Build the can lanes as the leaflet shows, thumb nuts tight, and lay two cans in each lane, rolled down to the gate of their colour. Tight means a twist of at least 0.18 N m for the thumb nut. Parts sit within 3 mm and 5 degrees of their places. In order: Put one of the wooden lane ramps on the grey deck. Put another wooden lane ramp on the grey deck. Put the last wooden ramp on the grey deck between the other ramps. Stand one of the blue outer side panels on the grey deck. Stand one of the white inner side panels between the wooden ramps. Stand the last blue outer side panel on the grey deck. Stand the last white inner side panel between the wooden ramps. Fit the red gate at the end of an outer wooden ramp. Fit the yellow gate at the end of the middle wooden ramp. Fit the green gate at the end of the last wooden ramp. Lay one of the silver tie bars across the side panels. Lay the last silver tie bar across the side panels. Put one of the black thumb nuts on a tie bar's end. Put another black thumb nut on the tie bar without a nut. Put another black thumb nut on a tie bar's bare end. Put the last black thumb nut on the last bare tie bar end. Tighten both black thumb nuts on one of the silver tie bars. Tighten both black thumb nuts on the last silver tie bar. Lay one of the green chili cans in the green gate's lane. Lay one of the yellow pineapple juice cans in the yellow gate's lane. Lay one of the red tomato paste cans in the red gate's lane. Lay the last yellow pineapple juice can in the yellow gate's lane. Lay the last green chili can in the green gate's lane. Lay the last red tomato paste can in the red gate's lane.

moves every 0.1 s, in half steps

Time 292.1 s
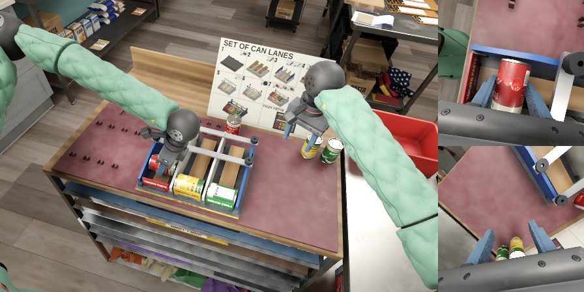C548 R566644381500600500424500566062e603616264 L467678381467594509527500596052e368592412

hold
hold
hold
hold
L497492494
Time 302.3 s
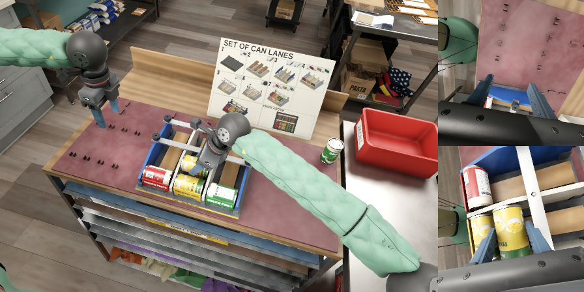C548 R492671378456589512527500596052e601631277 L428644397500600500527500596062e302602396

R500496496500500500510
R500496496500500500504
hold
hold
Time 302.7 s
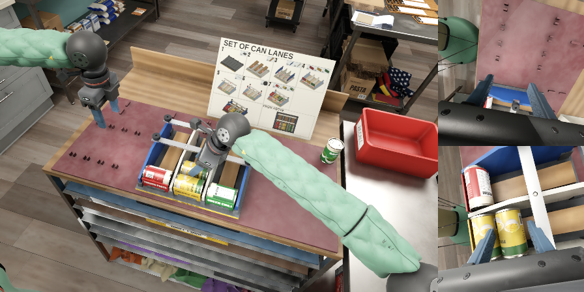C548 R492671377456589512527500596056e601631277 L428644397500600500527500596062e302602396

hold
hold
hold
hold
hold
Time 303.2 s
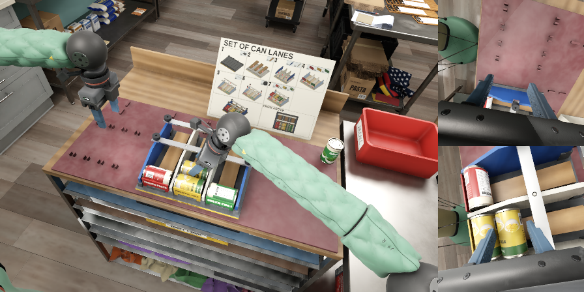C548 R492671377456589512527500596056e601631277 L428644397500600500527500596062e302602396

R501470498
R503442499501498498500
R515428497499494493500
R535434499498486487519
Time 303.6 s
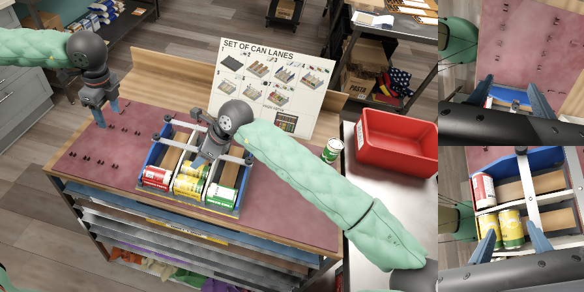C548 R495660377458590511524500597056e600626278 L428644397500600500527500596062e302602396

R576456503495468472500
R613478506495452456500
R639494509498442446500e489462508
R647500511503440445500
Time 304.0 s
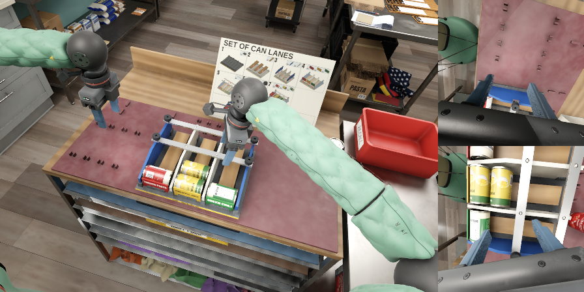C548 R518656380487599500489499599075e599619279 L428644397500600500528500596062e303602396

R657500514510438441500
R653502516516438442500
R651502520524438445500e517498448
R649504523530438446500
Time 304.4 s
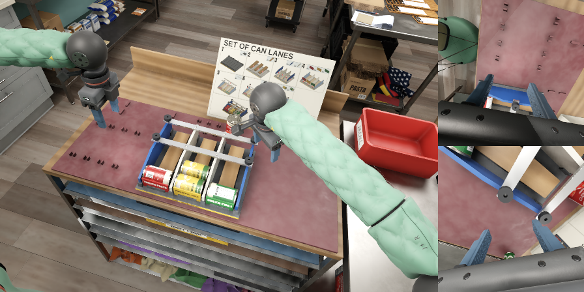C548 R550657385522596516446499584075e601616270 L428644397500600500528500596062e303602396

R644502525536438451500
R645504528541438454500
R639504527545440461500e530554384
R638506528549438465500
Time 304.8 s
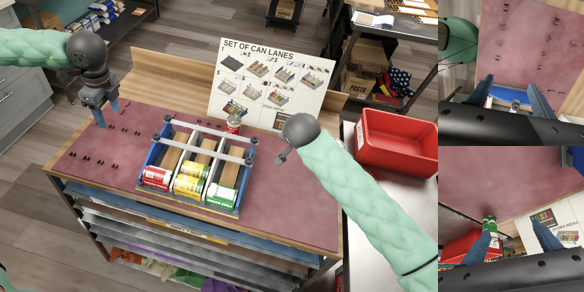C548 R579658392533577555415499552075e608623249 L428644397500600500527500596062e302602396

R630504529552438472500
R617502524551442478500
R606502520550446484500
R591504517546450491500e501528445
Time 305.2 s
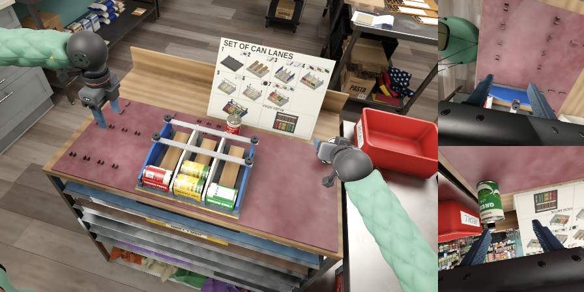C548 R600659397515552584402500518075e611637226 L428644397500600500527500596062e302602396

R569504511537462495500e499510472
R547498506527476497500
R526500503514488499500
R509498500507496499500
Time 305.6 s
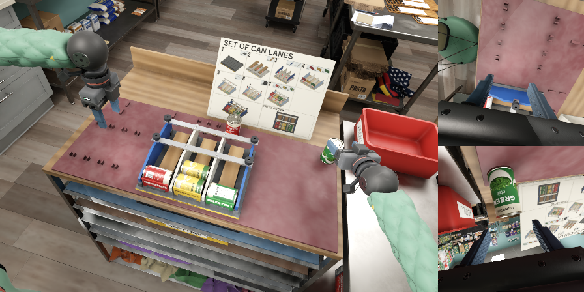C548 R612660400498535594400500498075e611638221 L429644397500600500527500596062e302602396

hold
hold
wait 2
R496496500
R492496502
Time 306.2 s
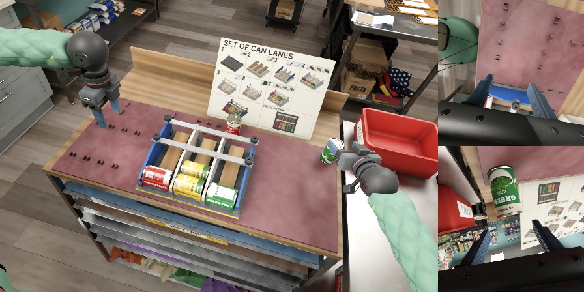C548 R612660399498534594400500498075e611639221 L429644397500600500528500596062e303602396

hold
hold
hold
R497520505
